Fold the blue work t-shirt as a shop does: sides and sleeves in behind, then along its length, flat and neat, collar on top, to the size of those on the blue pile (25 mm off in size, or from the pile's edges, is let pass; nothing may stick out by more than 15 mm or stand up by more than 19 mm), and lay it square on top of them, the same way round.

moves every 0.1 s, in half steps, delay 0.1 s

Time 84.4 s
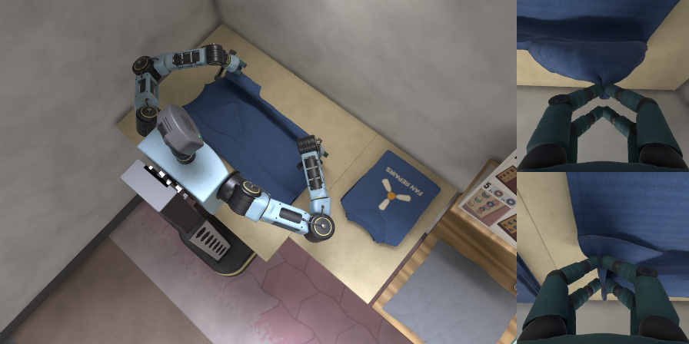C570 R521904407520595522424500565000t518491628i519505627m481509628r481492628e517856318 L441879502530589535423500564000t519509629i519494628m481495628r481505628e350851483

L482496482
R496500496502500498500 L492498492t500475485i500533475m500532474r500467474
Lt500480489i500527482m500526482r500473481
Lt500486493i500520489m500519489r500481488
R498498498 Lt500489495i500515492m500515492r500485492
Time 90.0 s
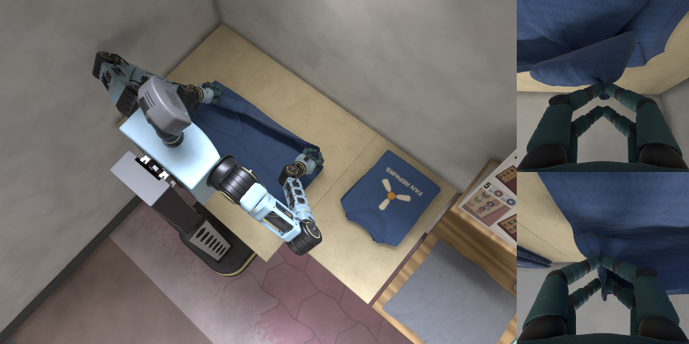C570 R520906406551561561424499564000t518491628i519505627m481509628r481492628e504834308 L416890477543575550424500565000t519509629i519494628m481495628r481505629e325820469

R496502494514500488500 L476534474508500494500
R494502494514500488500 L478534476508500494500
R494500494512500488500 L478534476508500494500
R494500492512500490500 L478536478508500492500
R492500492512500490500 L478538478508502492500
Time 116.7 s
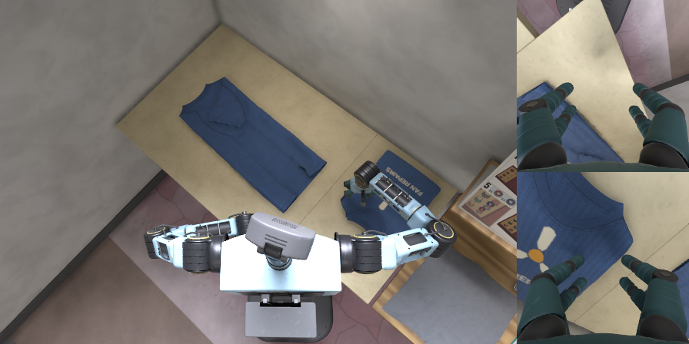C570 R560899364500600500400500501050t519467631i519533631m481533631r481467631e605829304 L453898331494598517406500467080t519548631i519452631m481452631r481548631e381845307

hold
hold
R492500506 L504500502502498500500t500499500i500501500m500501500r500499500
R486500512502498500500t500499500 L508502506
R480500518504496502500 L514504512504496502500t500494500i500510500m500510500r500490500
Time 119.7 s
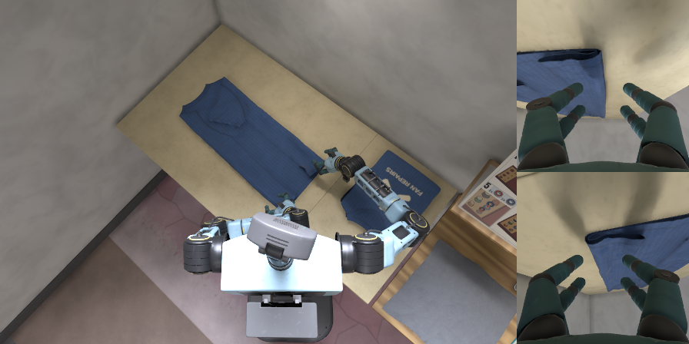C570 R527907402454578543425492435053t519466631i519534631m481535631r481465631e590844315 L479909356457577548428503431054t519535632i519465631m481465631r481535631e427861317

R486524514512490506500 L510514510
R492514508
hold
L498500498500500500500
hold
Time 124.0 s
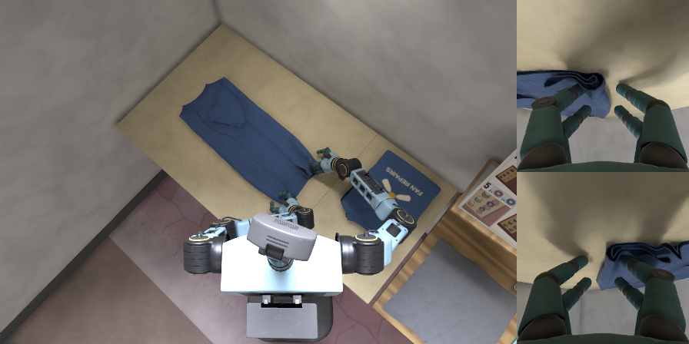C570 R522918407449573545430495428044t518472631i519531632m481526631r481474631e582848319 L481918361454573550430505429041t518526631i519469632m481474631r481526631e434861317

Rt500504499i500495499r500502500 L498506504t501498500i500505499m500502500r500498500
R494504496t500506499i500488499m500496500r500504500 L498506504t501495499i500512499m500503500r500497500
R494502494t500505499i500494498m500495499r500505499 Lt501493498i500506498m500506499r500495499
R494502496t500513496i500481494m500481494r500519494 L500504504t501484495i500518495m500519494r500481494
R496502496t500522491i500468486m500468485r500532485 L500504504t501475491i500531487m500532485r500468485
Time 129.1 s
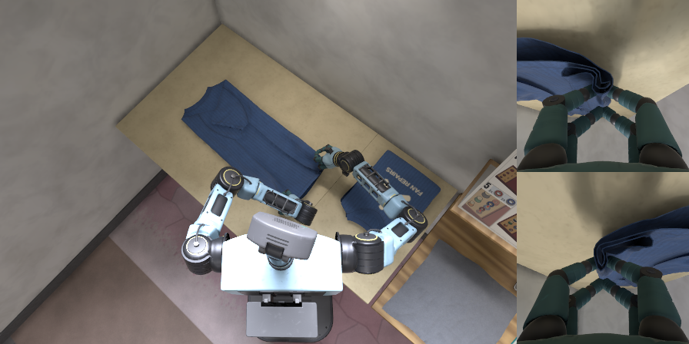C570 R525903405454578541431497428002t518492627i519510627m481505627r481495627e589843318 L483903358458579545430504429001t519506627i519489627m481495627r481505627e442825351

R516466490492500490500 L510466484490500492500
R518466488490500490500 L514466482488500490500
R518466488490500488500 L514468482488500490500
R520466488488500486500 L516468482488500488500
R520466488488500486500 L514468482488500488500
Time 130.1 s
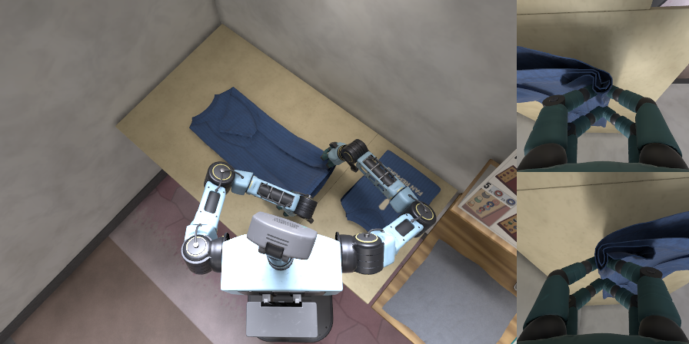C570 R533891401468590530430498429002t518492627i519510627m481505627r481495627e594835321 L490891352470590532430502428001t519506627i519489627m481495627r481505627e436820354

R516472486488498488500 L514472484486502488500
R516472488488500486500 L514474486486500488500
R516474488488500486500 L512474488486500488500
R514474488488500486500 L512476488488500488500
R514474486488500486500 L514474486488500488500
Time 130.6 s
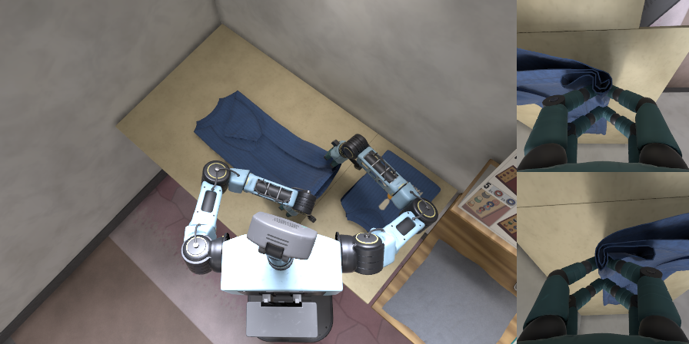C570 R537886398475594522430499428002t518492627i519510627m481505627r481495627e595832323 L493886350478595524430501428001t519506627i519489627m481495627r481505627e433820354

R514474486488500484500 L514476486486500488500e488490504
R516476486486500484500 L514476486486500486500e484490504
R516476486486500484500 L514478488486500486500e484494502
R516476486486500484500 L514478488486500486500
R514476488488500484500 L514478488486500486500
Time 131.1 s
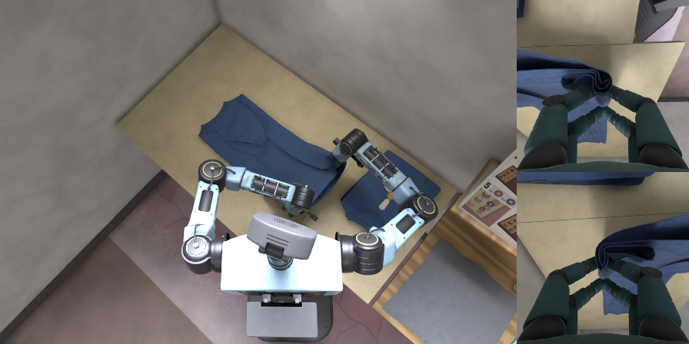C570 R540882396485598514430499428002t518492627i519510627m481505627r481495627e594830326 L496882347486598515430501428001t519506627i519489627m481495627r481505627e430818355

R514478486486498484500 L514478486484500486500
R514478486486498484500 L514478486484502486500
R514482488488500486500 L512482488486500486500
R510486492492500490500 L508488492
hold
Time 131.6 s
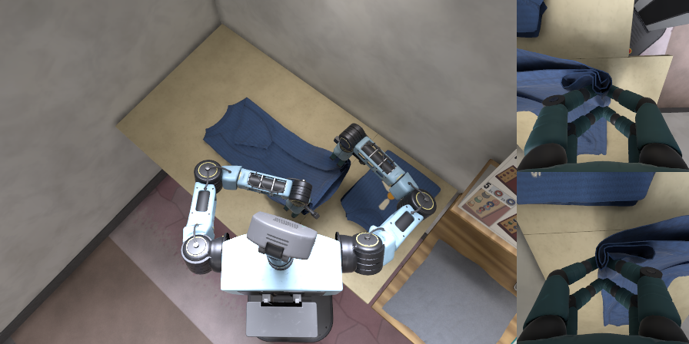C570 R544878393495600505430500428002t518492627i519510627m481505627r481495627e593828329 L499878345495600505430500428001t519506627i519489627m481495627r481505627e427819355

R500496496
hold
hold
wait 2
B503504500
B508511500
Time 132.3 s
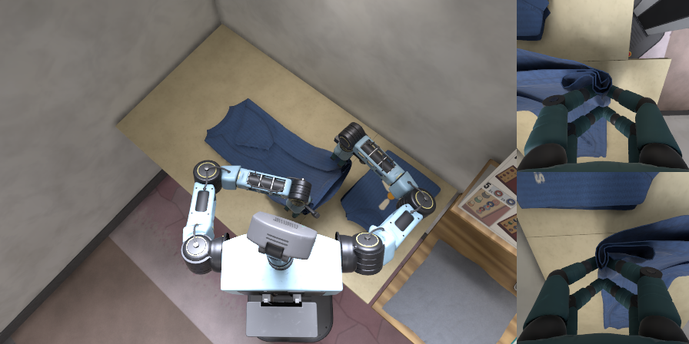C570 R544877393496600504430500428002t518492627i519510627m481505627r481495627e592828330 L500877345496600504431500428001t519506627i519489627m481495627r481505627e427819355

B515519500
B521526500
B526533500
B531539500
B535544500
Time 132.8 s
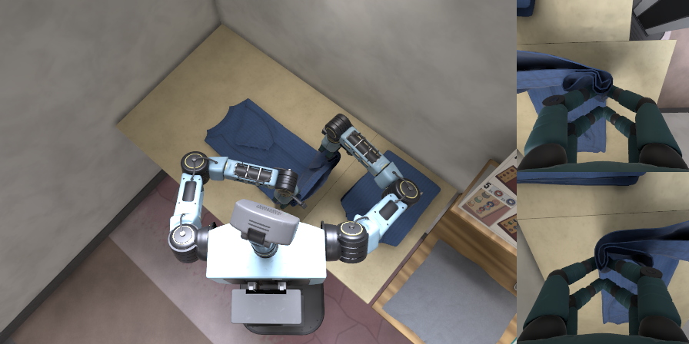C570 R531877403496600504430500428002t518492627i519510627m481505627r481495627e581828339 L487878355496600504431500428001t519506627i519489627m481495627r481505627e415819363

B538549500
B541552500
B543554500
B544555500
B543556500
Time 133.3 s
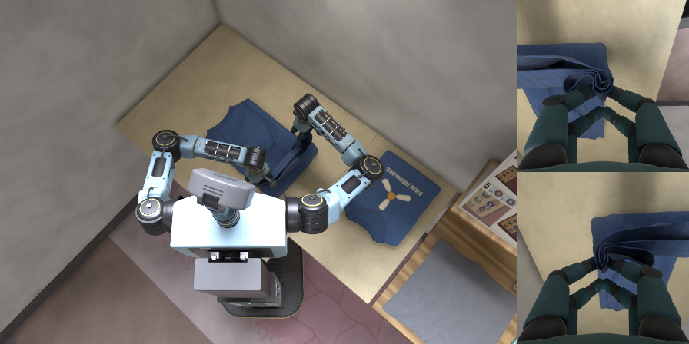C570 R505877425496600504430500428002t518492627i519510627m481505627r481495627e556828359 L460877376496600504431500428001t519506627i519489627m481495627r481505627e390819384

B543554500
B541552500
B539549500
B535545500
B531539500
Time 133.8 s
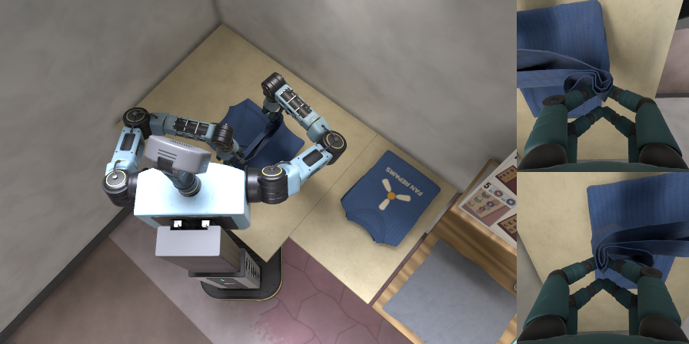C570 R477877447496600504430500428002t518492627i519510627m481505627r481495627e528828381 L433877398496600504431500428001t519506627i519489627m481495627r481505627e362819406

B526533500
B520526500
B515519500
B509511500
hold
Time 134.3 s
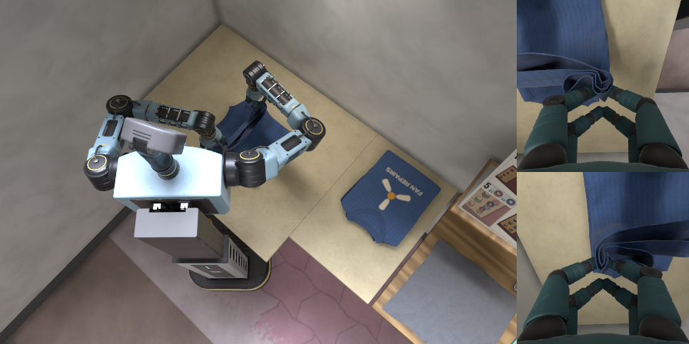C570 R462877458496600504430500428002t518492627i519510627m481505627r481495627e512828394 L418877410497600504431500428001t519506627i519489627m481495627r481505627e346819419

hold
hold
hold
hold
hold
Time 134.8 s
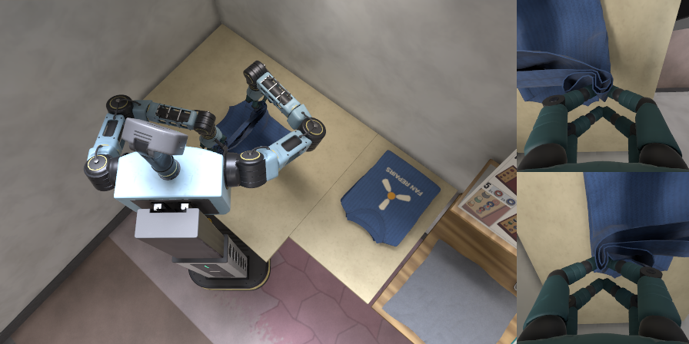C570 R463877458496600504430500428002t518492627i519510627m481505627r481495627e511828395 L419877410496600504431500428001t519506627i519489627m481495627r481505627e345819420

hold
hold
hold
hold
hold
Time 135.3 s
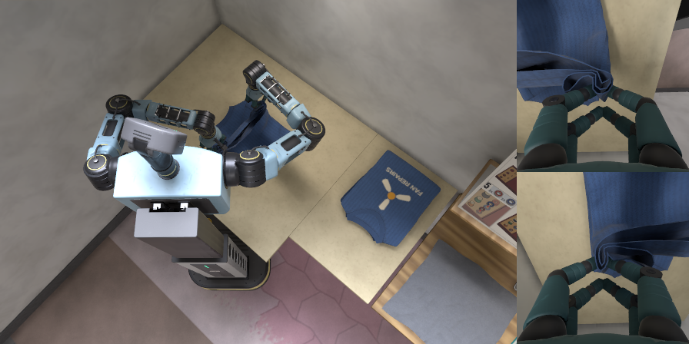C570 R463877458496600504430500428002t518492627i519510627m481505627r481495627e511828395 L418877410496600504431500428001t519506627i519489627m481495627r481505627e345819420

hold
hold
hold
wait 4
R500498496 L500498496 B501501500
R504498492 L504498492 B502503500
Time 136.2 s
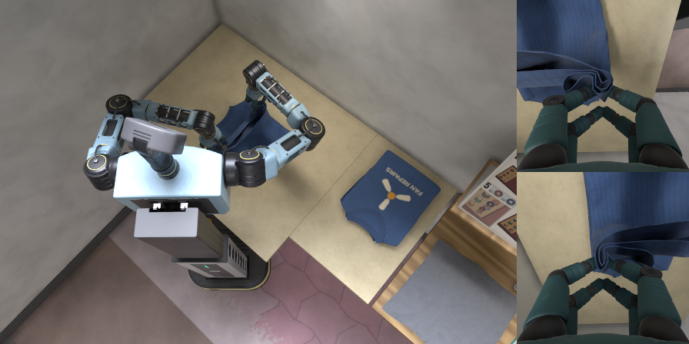C570 R463877458496600504430500428002t518492627i519510627m481505627r481495627e511828395 L418877410496600504431500428001t519506627i519489627m481495627r481505627e345819420

R508498490 L508500490 B504504500
R512498488 L510500488 B505505500
R516498484 L514500486 B506507500
R520500482 L518500482 B506508500
R520498478 L522498478 B508509500
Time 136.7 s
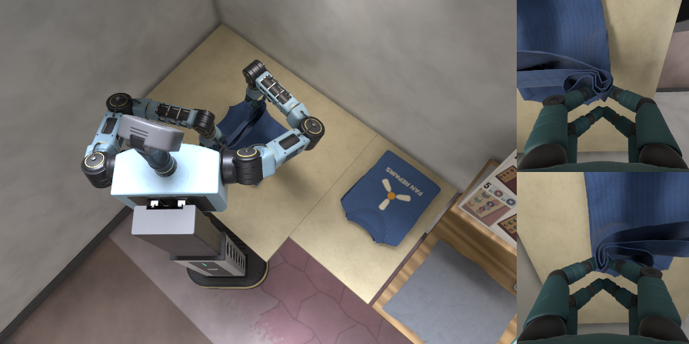C570 R462877459496600504430500428002t518492627i519510627m481505627r481495627e510827396 L418878411496600504431500428001t519506627i519489627m481495627r481505627e345819422

R524498476 L524498474 B509510500
R526498474 L526498474 B509511500
R528500474 L528500474 B509512500
R530498470 L530498470 B510512500
R532498470 L532498470 B511513500
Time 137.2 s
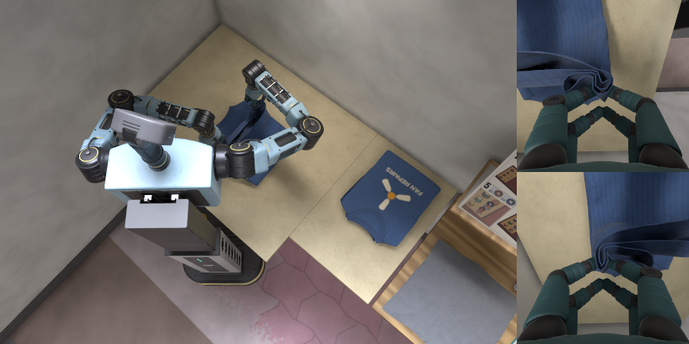C570 R462877459496600504430500428002t518492627i519510627m481505627r481495627e509825395 L418878411496600504431500428001t519506627i519489627m481495627r481505627e345820426

R534498470 L532498470 B511513500
R534500472 L532500470 B511513500
R532498470 L532500470 B511512500
R532498470 L532500470 B510512500
R530498472 L530498470 B510512500
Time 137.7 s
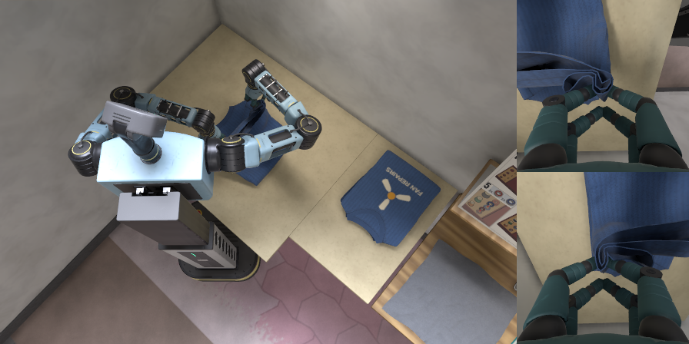C570 R462877459496600504430500428002t518492627i519510627m481505627r481495627e508822394 L418878411496600504431500428001t519506627i519489627m481495627r481505627e346821430

R528498472 L528498472 B509511500
R526498474 L526498474 B509510500
R526498476 L524498476 B508509500
R524498478 L522498478 B507508500
R518498482 L518498482 B506507500
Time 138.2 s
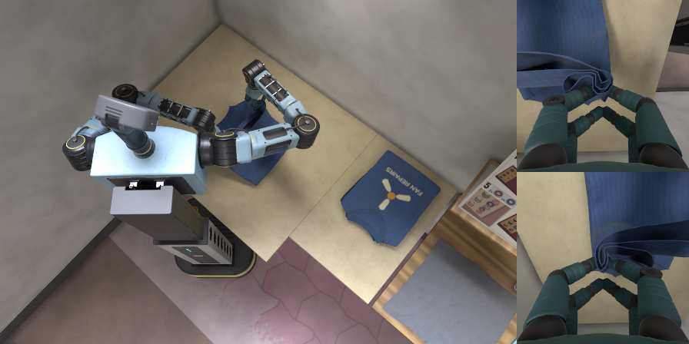C570 R462877459496600504430500428002t518492627i519510627m481505627r481495627e506818393 L418877411496600504431500428001t519506627i519489627m481495627r481505627e347822433

R514498484 L516500484 B505506500
R512498486 L510500486 B504505500
L506500490
R504498494 L504498492
hold
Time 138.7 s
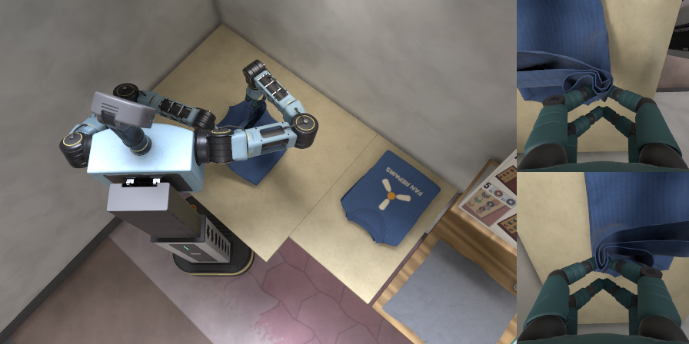C570 R462877459496600504430500428002t518492627i519510627m481505627r481495627e505815392 L418878411496600504431500428001t519506627i519489627m481495627r481505627e348822434

hold
hold
hold
hold
L498498498
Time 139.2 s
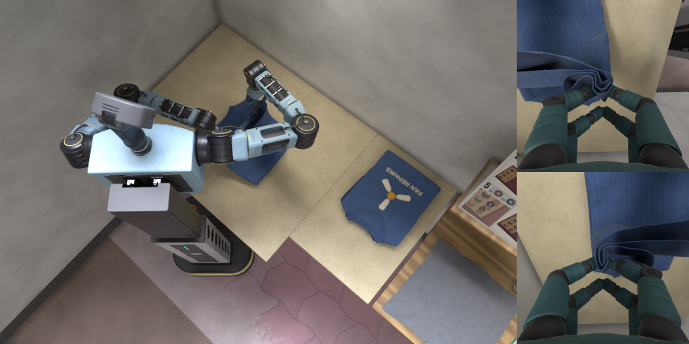C570 R463877459496600504430500428002t518492627i519510627m481505627r481495627e506815392 L419877410496600504431500428001t519506627i519489627m481495627r481505627e349822433

hold
Re502510500 Le502508502
R498496498e502518500 L498498498e502516502
Re502526500 Le504522504
Re502530500 Le504526504
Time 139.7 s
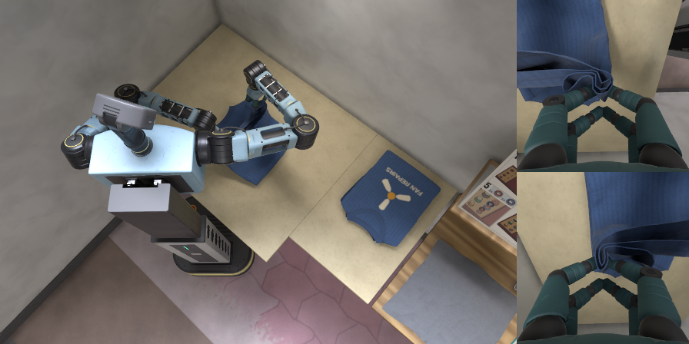C570 R463877459496600504430500428002t518492627i519510627m481505627r481495627e506816392 L419877410496600504431500428001t519506627i519489627m481495627r481505627e349823434

Re502534502 Le506530504
Re502538502 Le506532504
Re502540502 Le506532504
Re502540502 Le506532504
R498498498e502542504 Le508532504
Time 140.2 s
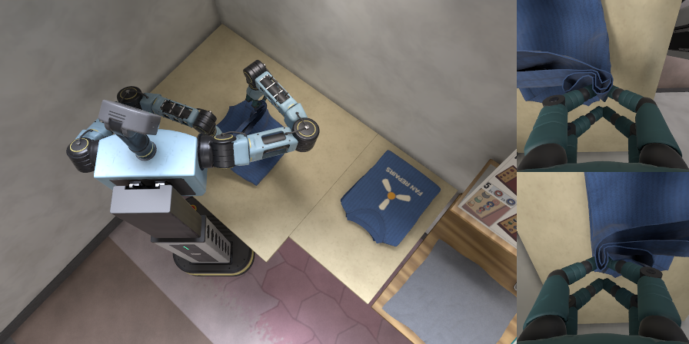C570 R463877459496600504430500428002t518492627i519510627m481505627r481495627e506822392 L419877410496600504431500428001t519506627i519489627m481495627r481505627e349829434

Re500540504 Le508530504
R498500498e500534504 Le506526502
Re500524504 L498500496
hold
hold
